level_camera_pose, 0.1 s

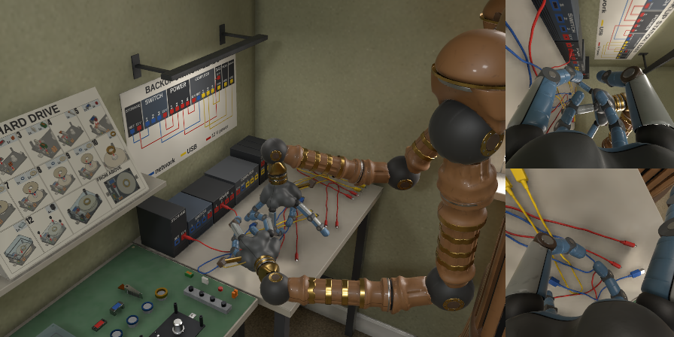R 104 968 1316, 14 99 -8, -52 0 -85, 26, tips 0 -23 163, 146 0 158, 0 23 163, -146 0 157. L -23 876 1211, -28 0 96, -68 -71 -20, 43, tips 0 32 179, 31 0 179, 0 -31 179, -31 0 179. Base. Camera 1011, 0 49 87, 100 0 0
R526742579514599492448500415026t500500500i500500500m500500500r500500500 L494719553472500596432429480043t500500500i500500500m500500500r500500500 B500500500

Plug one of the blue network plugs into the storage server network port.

R525736580515598491448500415026 L494719553472500596432429481043
